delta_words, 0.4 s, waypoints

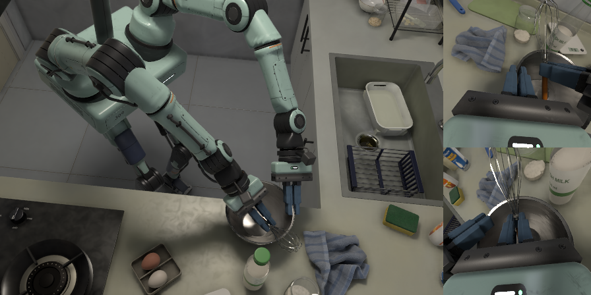R 149 906 392, 61 66 -45, -73 24 -63, 11. L 216 900 429, 5 55 -83, -99 -6 -10, 9. Camera 985, 3 82 56, 100 -4 0

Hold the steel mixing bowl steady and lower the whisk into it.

R down 9 close 11 L right 1 down 1 near 1 tipright 1 close 8
